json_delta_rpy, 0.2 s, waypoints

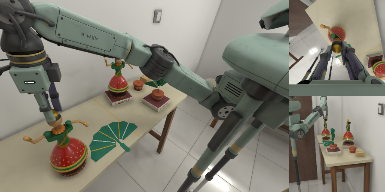R 331 628 1087, 0 1 -100, 99 -12 0, 27. Base. Camera -19 547 1377, 68 -41 -60, -44 -89 11

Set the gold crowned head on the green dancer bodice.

{"arm": {"position": {"x": 0.0, "y": 0.0, "z": -2.0}, "grip": 0.17}}
